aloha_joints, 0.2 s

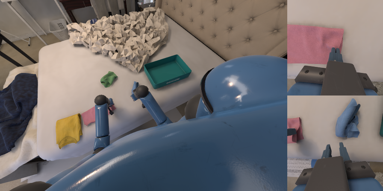R joints -13 -9 128 -1 -96 3, 437 -136 122, 40 7 -91, 17 -98 0, 29. L joints -18 5 100 -3 -90 15, 505 85 39, 27 -4 -96, -5 -100 3, 2. Torso joints 586. Base. Camera 88 -29 809, 42 -22 -88, -45 -89 0
[-0.323, 0.088, 1.744, -0.046, -1.564, 0.267, 0.02, -0.233, -0.154, 2.238, -0.023, -1.668, 0.050, 0.31, 0.586, 0.000, 0.000, 0.000]

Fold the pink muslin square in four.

[-0.312, 0.085, 1.769, -0.030, -1.574, 0.253, 0.05, -0.233, -0.153, 2.237, -0.023, -1.667, 0.050, 0.31, 0.586, 0.000, 0.000, 0.000]
